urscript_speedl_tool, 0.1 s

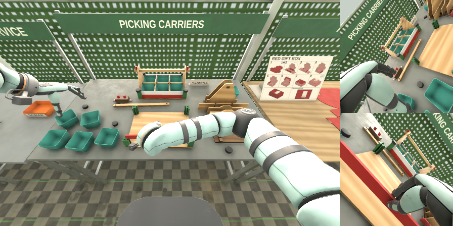R -53 469 277, 6 99 9, -3 -9 100, 1, tips 13 32 105, 19 46 106, 3 46 106. L -359 305 306, 0 100 -1, -34 -1 -94, 81, tips 13 10 103, 18 -89 104, 3 -90 105. Base. Head 0 42. Camera 578, 0 75 66, 100 0 0

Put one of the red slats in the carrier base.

speedl(in_tool([0.007, -0.006, 0.031, 0.00, 0.00, 0.00]), a=5) # right
rq_move(254) # right
set_thumb([0.000, 0.000, 0.000]) # right
set_index([0.000, 0.000, 0.000]) # right
set_middle([0.000, 0.000, 0.000]) # right
speedl(in_tool([0.000, 0.000, 0.000, 0.00, 0.00, 0.00]), a=5) # left
rq_move(0) # left
set_thumb([0.000, 0.000, 0.000]) # left
set_index([0.000, 0.000, 0.000]) # left
set_middle([0.000, 0.000, 0.000]) # left
set_base([0.000, 0.000, 0.00])
set_head([0.00, 0.00])
